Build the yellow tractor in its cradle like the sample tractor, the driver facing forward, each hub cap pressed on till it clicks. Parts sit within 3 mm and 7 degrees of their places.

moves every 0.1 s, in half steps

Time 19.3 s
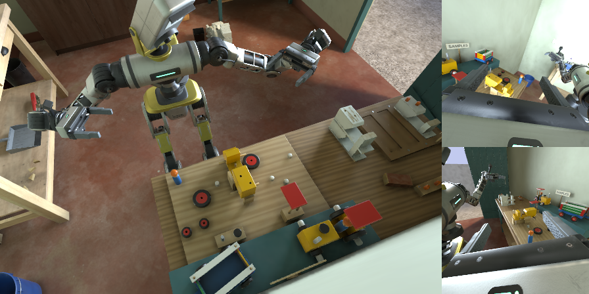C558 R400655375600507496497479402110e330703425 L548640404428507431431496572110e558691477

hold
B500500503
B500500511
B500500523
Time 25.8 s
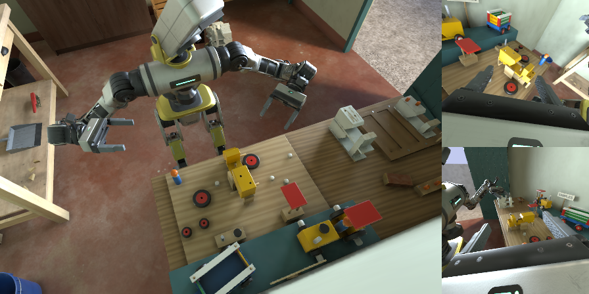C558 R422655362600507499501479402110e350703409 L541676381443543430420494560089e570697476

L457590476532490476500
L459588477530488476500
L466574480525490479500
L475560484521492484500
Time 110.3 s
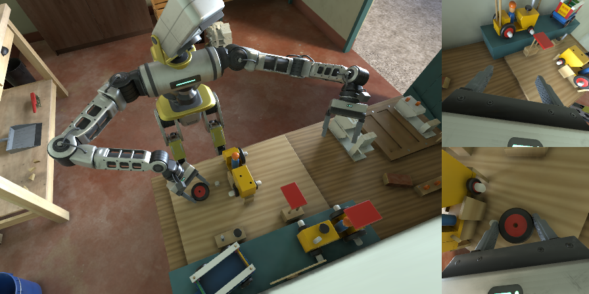C558 R474717335557579479434529431070e372659352 L597679363474562426406500533090e583680460

R506486533556550473500
R509490535558550475500
R511490535561550476500
R511492537563548478500e490514510
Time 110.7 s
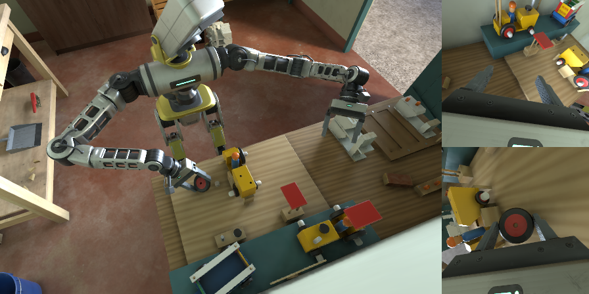C558 R476715343566574490426564481070e368663354 L597679363474562426406500533090e583680460

R511494537564546482500
R513494534564546484500
R515496534566544485500
R516494534569542487500
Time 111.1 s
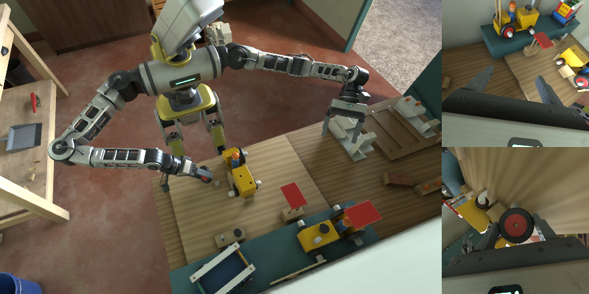C558 R479713351574567501438568539070e367667356 L597680363474562426406500533090e583679461

R516494534569540489500e500512502
R522496532568536491500e506514499
R526496528562532494500
R526496521550526497500
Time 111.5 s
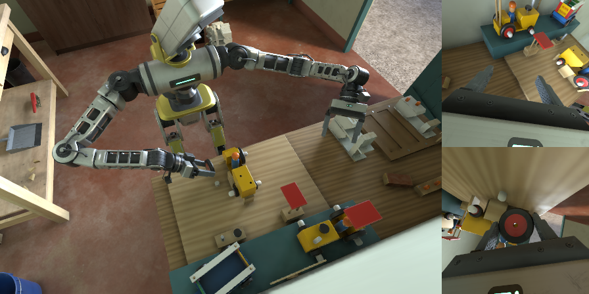C558 R483712357580559511460540582070e368671356 L597679363474562426406500533090e583679461

R523498516536518497500
R518500511520510498500
R513500506508504499500
R507500503
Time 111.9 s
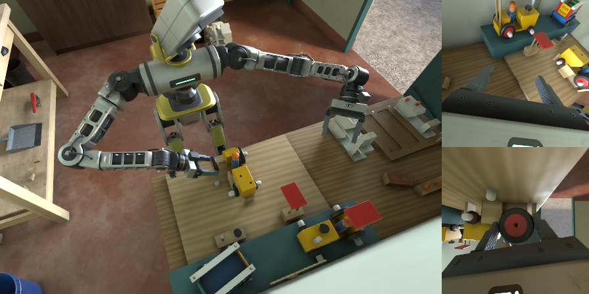C558 R488712360582555514468524592070e371673355 L597679363474562426406500533090e583679461

R502500502
hold
hold
R502498500
R506498501
